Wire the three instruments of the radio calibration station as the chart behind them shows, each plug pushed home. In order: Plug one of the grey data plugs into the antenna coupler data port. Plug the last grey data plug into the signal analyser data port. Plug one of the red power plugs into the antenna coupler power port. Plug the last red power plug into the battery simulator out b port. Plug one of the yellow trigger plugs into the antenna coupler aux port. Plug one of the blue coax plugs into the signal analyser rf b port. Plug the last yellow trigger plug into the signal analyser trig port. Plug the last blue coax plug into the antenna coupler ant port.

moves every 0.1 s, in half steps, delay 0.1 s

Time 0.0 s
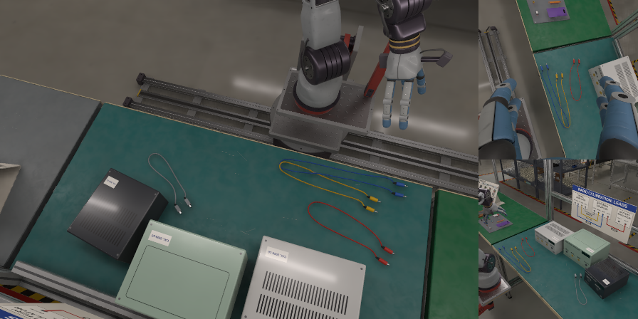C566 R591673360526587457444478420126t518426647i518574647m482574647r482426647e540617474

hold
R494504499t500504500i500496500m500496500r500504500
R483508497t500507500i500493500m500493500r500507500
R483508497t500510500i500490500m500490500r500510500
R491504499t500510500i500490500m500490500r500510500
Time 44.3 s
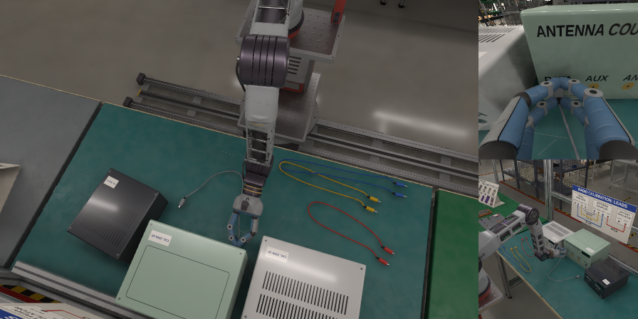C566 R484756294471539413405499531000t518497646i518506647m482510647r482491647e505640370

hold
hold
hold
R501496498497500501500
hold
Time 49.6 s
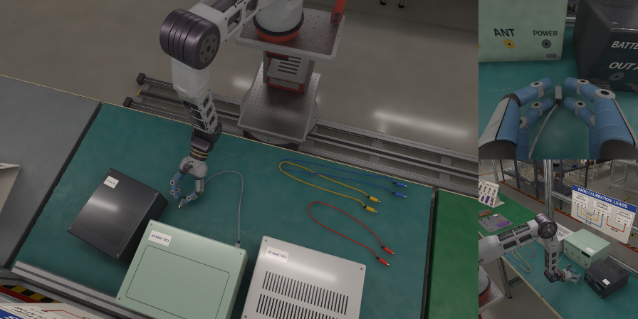C566 R436766334461552424409491541018t518483646i518517646m482517646r482483646e464639386

R500506500503500499500
Rt500502500i500499500m500498500r500499501
Rt500505500i500495500m500495500r500502501
Rt500505500
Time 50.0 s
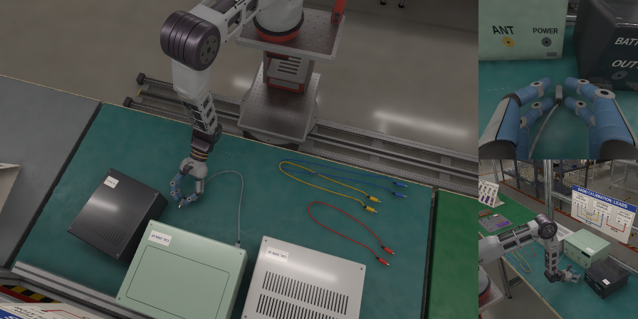C566 R436767333461553425409491541019t518483647i518518647m482518647r482484645e464639386

Rt500505500i500495500m500495500r500503501
Rt500505500i500495500m500495500r500503501
Rt500505500i500495500m500495500r500504501
Rt500505500i500495500m500495500
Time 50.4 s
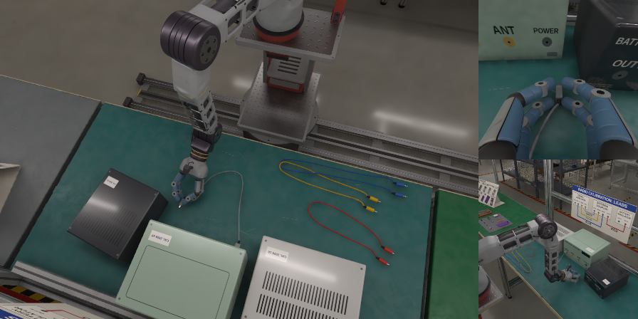C566 R436767333461553424409492541007t518489647i518512647m482512647r482485646e464639386

Rt500505500i500495500m500494500r500505500
Rt500505500i500495500m500494500r500506500
Rt500506500i500494500m500500499
Ri500493499
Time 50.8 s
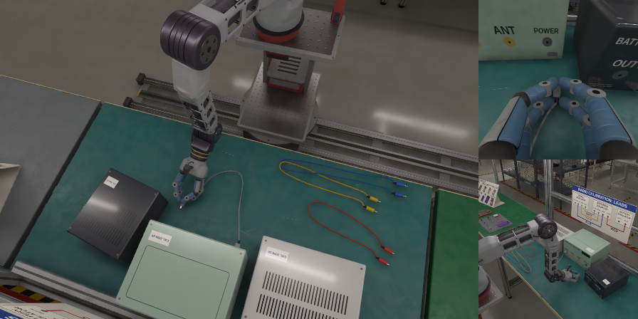C566 R436766334462553424409492540000t518495647i518508647m482507648r482486647e464639386

Ri500492499m500501499r500507499
Ri500492498r500507499
Rr500507499
Rt500505498r500507499
Rr500507499
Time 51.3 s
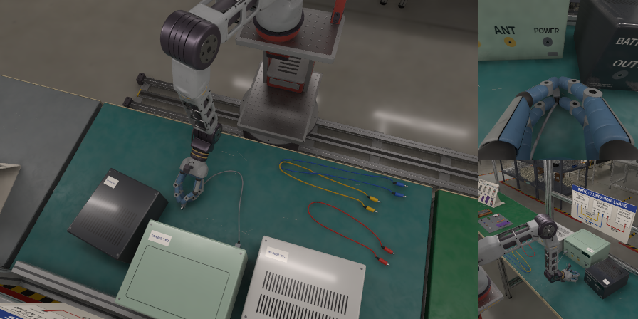C566 R436766333462553424409492540000t518495649i518507649m482509647r482487648e464639386

Rr500508499
hold
Rr500508499
Rr500509499
hold
Rr500510499
Rr500510498
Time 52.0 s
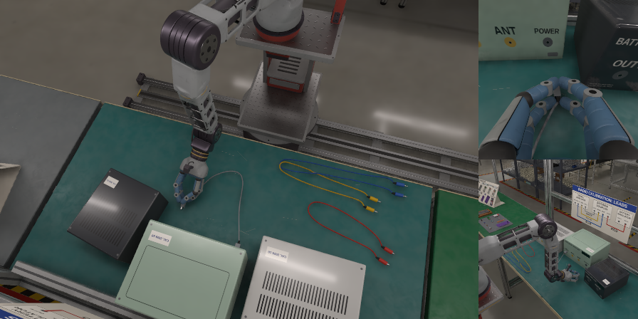C566 R436766334462553424409492540000t518495649i518507649m482510647r482489649e464639386

Rr500511498
Rt500514493i500481490m500485493r500519491
Rt500526485i500464477m500468482r500535478
Rt500536473i500451459m500455465r500548460
Rt500538470i500449453m500453460r500550456
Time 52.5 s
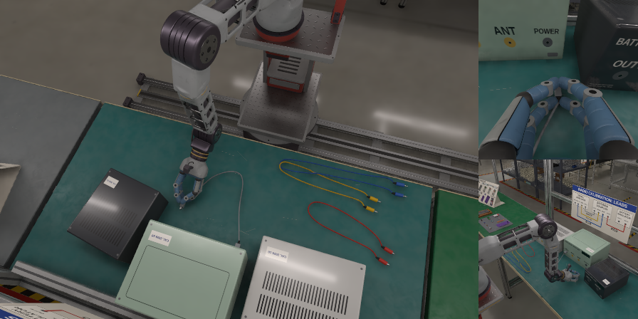C566 R436766333462553424409492540000t518496648i518506649m482509647r482492648e464639386

hold
Rm500454461
Rt500536472
hold
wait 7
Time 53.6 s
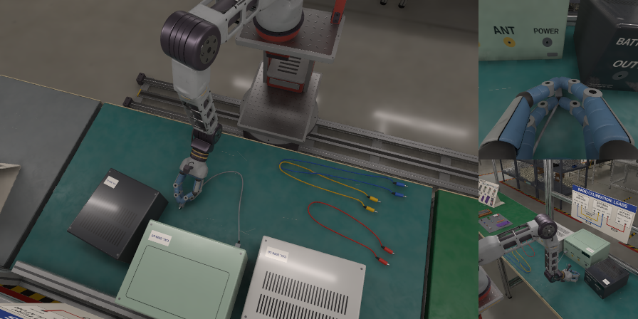C566 R436767333461553424409492540000t518498647i518507648m482508646r482492648e464639386

hold
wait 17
R502486501
R510464499501502503500
R529438494504500509500
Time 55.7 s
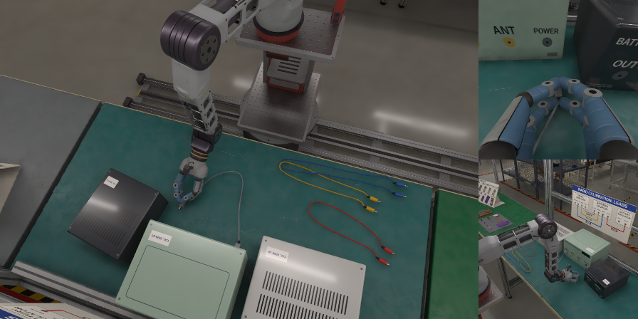C566 R436766334461553425409491541000t518498647i518507648m482508646r482493648e464638386

R552432491506500517500
R575438486510498527500
R593456483513498533500
R600472484517498535500
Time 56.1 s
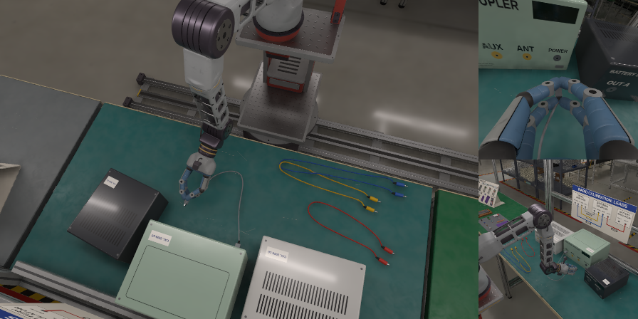C566 R445753332456551427410480540000t518498647i518507648m482508646r482493648e476627383

R599482486516500537500
R595494488516500537500
R593500487514500536500
R588502489514498536500
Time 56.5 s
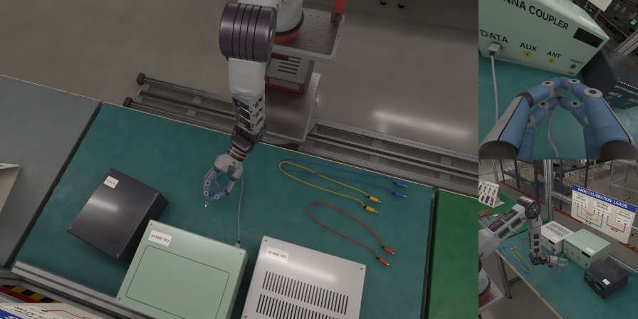C566 R462749329446548431417457536000t518498647i518507648m482508646r482493648e500625375

R586504488516498537500
R585508489516498537500
R585508489514500536500
R582510490514500536500
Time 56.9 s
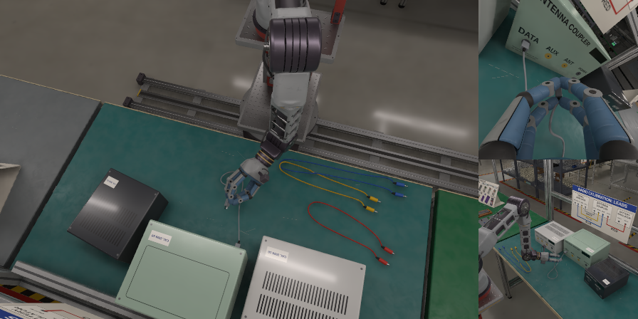C566 R482749327434538435433431527000t518498647i518507648m482508646r482493648e523631371

R582510490514498536500
R582512490516498537500
R584512491516498537500
R587512490514498536500
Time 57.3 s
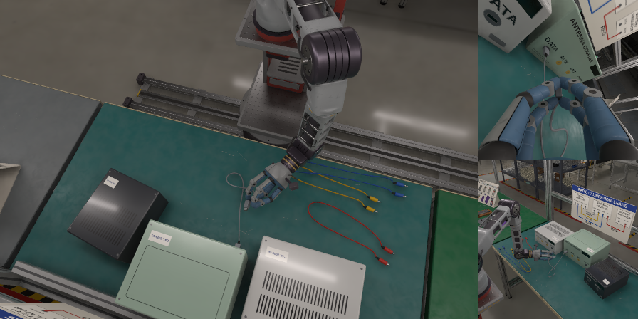C566 R498751325427527437452414519000t518498647i518507648m482508646r482493648e543640370

R587512490514498536500
R590514488516498537500
R591516483514498536500
R575522470513500533500
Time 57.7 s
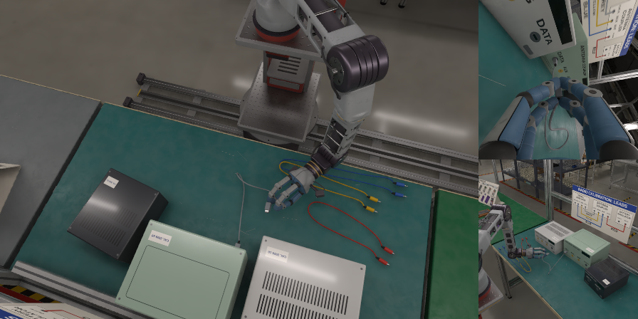C566 R516753322422514438476403508000t518498647i518507648m482508646r482493648e560651374

R552530454512500528500
R521530445509498521500
R499524446505498515500
R487514455502498508500
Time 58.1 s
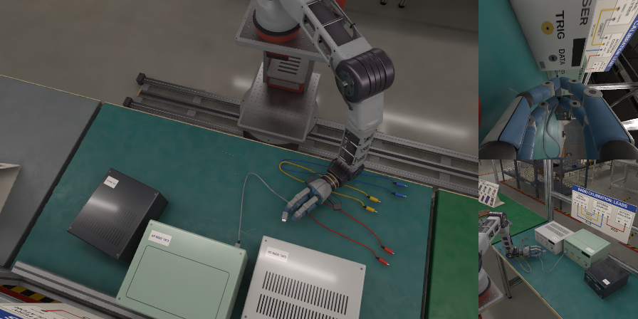C566 R527758314421503439496400500000t518498647i518507648m482508646r482493648e566665376

R488508465
R493502480
hold
hold
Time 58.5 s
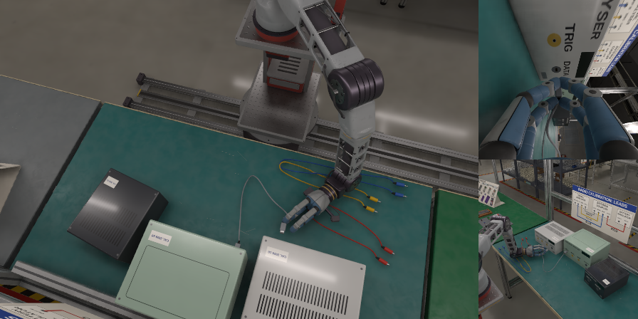C566 R525760307421501439500400499000t518498647i518507648m482508646r482493648e563671374

hold
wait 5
R495500493
R493502484501500498500
R490504478
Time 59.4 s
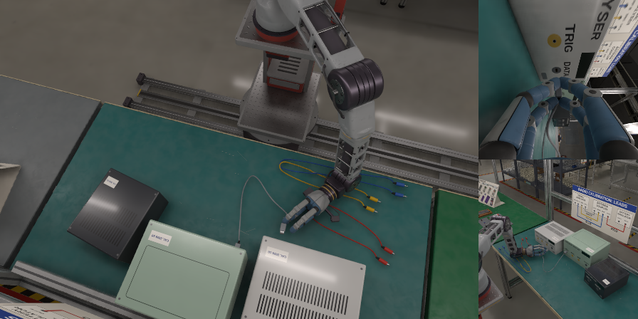C566 R525760306421501438500400499000t518498647i518507648m482508646r482493648e562671374

R491502479
R491502479
R493500480
R494502483501500498500
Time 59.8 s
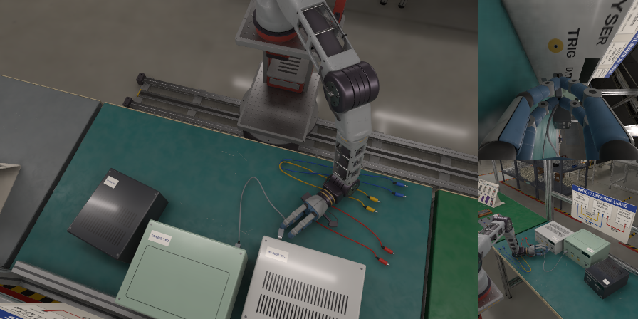C566 R523761302421502438499400499000t518498647i518507648m482508646r482493648e560672373

R495500488
R496500491
R498500492
R498500492
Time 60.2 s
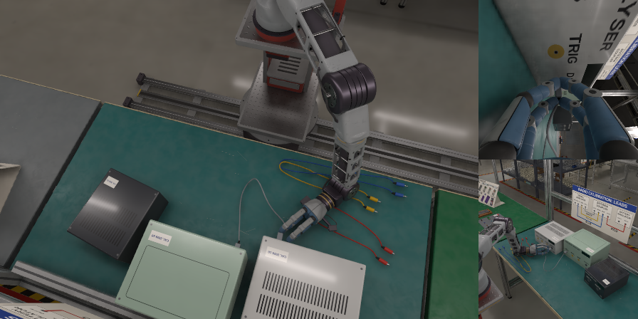C566 R522761299421503438498400498000t518498647i518507648m482508646r482493648e559673373

R498502492
hold
Rr500548457
hold
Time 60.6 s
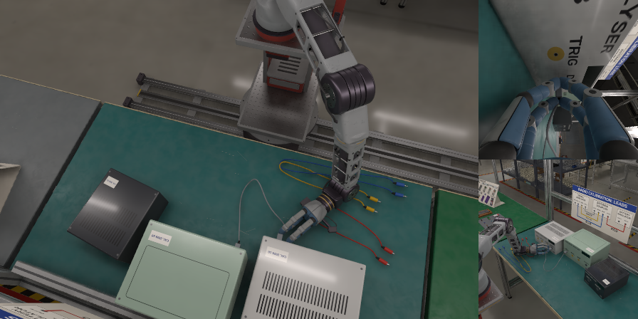C566 R522761298421502439498400498000t518498647i518507648m482508646r482493647e558673373

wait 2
R499500497
R498500499
R498502496
R498502492
R497502489
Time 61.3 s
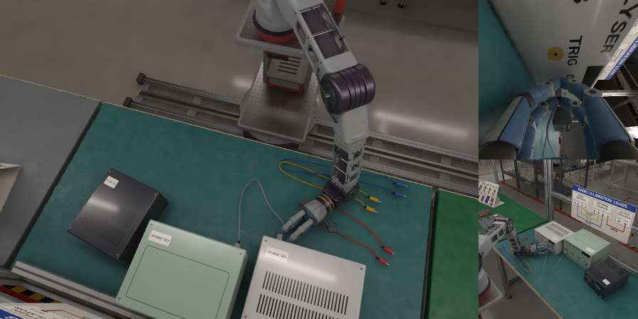C566 R522761298421502439498400498000t518498647i518507648m482508646r482493647e558673373

R496502486
R494500483
R493500480
R493500480
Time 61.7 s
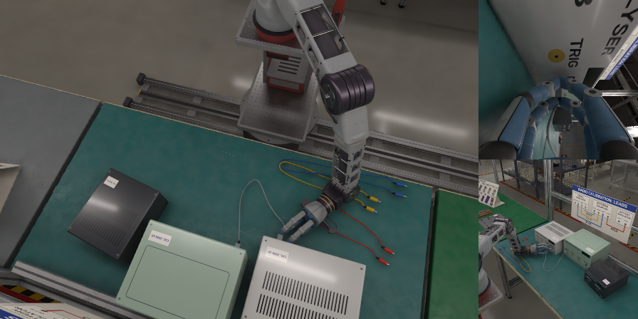C566 R522761298421502439499400498000t518498647i518507648m482509646r482493647e558674373

R493500480
R495500481
R493500477
R500500500500498500500
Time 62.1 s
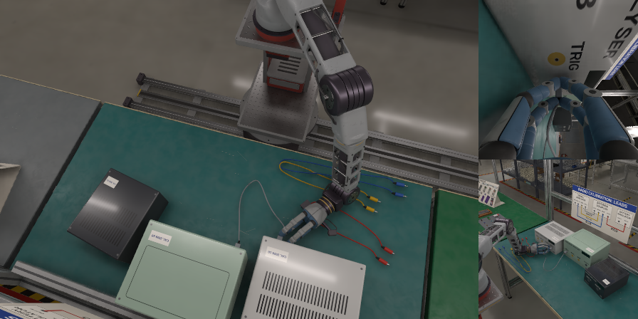C566 R522761296420502440499400498000t518498647i518507648m482509646r482493647e558675373

Rr500548458
R498500499
hold
hold
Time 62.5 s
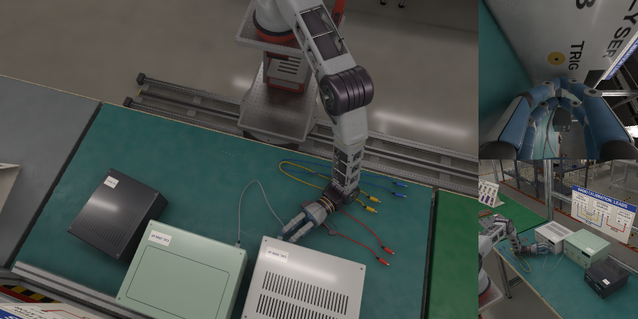C566 R522761297421502439499400499000t518498647i518507648m482509646r482493647e558675373

hold
R498500499501498498500
hold
hold
R500500500
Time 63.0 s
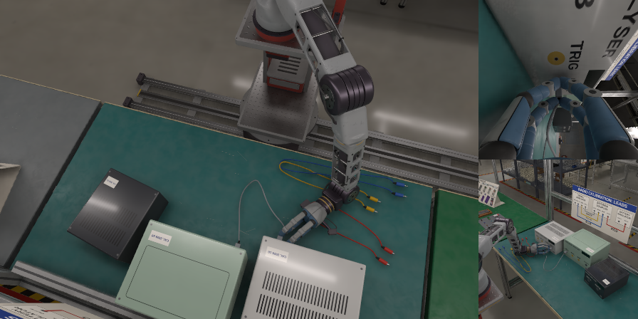C566 R522761297421502439498400498000t518498647i518507648m482508646r482493647e558674373

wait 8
Ri500449454m500454462r500548458
Rt500526481i500459468m500463474r500538471
R498500499t500505494i500484489m500485492r500515491
Rt500490499i500505497m500504499r500495498
Rt500489500i500509499m500507501r500493499
Rm500508502r500493500
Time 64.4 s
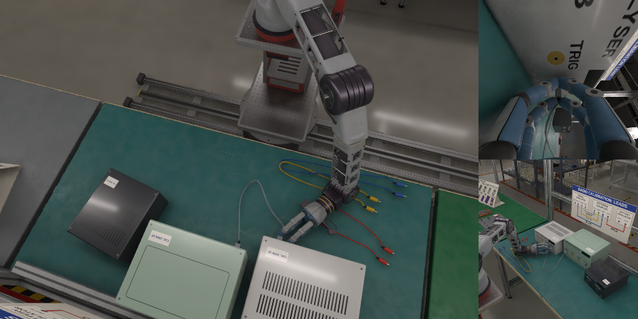C566 R522761297421502439498400498000t518494646i518506646m482509645r482490647e558674373

Rr500495500
Rm500501500
R502504501t500497500
Rt500497500
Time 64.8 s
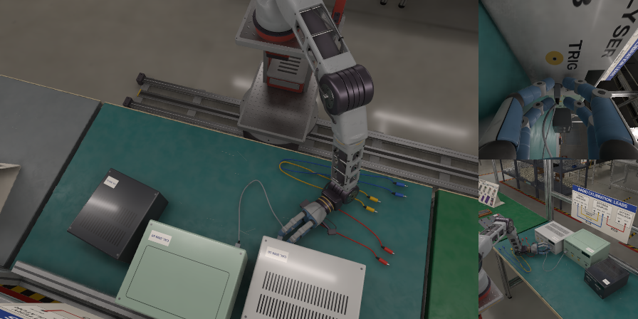C566 R521760296421503439498400498011t518487646i518515647m482515647r482485646e557673373

Rt500496501
hold
Rt500496501
R507504504
R524500514r500499500
R543490525500498500500
R552468535502494492500t500497500
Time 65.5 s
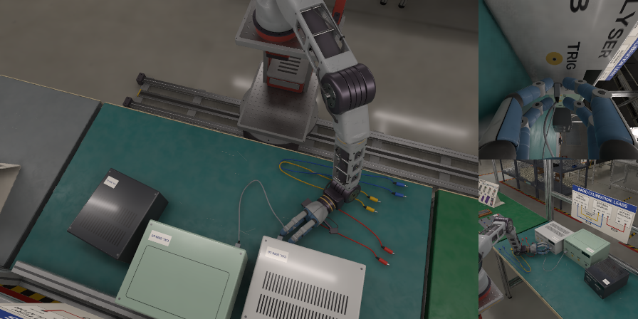C566 R524760298421503438498400498014t518485647i518515647m482515647r482483647e559673373

R550446541505488484500t500499500r500502500
R550448541507484476500t500502500r500502500
R553464536508480470500
R555478529510480467500
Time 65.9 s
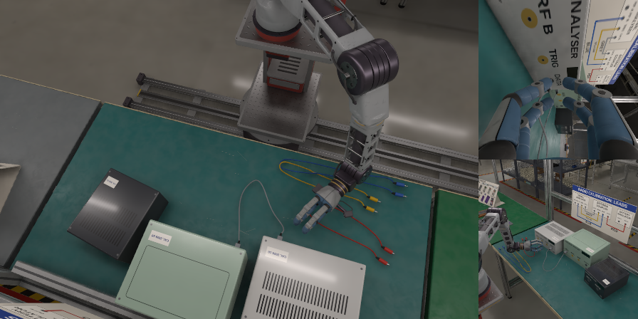C566 R535752306429514432486401494015t518484647i518515647m482515647r482485647e566656376

R553484528510478467500t500499500i500502500m500502500r500498500
R550488525509478468500t500495500i500506500m500505500r500495500
R548490521509478468500t500494500i500506500m500506500r500494500
R547492516512478468500
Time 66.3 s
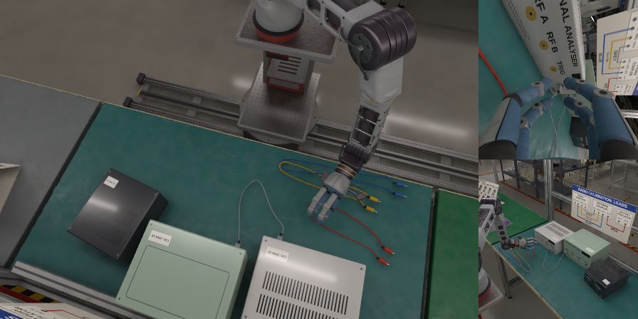C566 R546749311446534423466407484020t518482647i518518647m482518647r482482646e569638380

R545492510512478468500
R545494503510478467500
R543496497510478467500
R538496490510478467500
